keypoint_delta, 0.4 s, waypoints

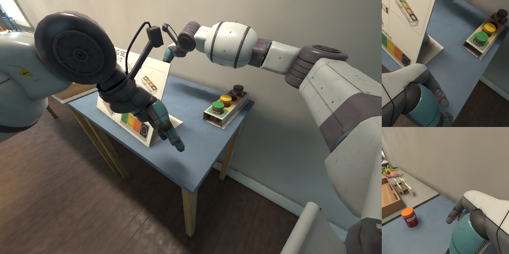R -159 271 781, -62 78 -2, -2 1 100, 51, tips 21 9 153, 21 107 155, 8 55 93. L -35 269 239, 59 72 -37, 24 -59 -77, 4, tips 21 -41 153, 24 -76 155, 9 -55 93. Base. Head -40 42. Camera 409, 0 67 74, 100 0 0

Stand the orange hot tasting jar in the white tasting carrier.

R349493573513516510526513519t500500500i500500500m500500500 L500500500501498496498503503t500500500m500500499 B500500500
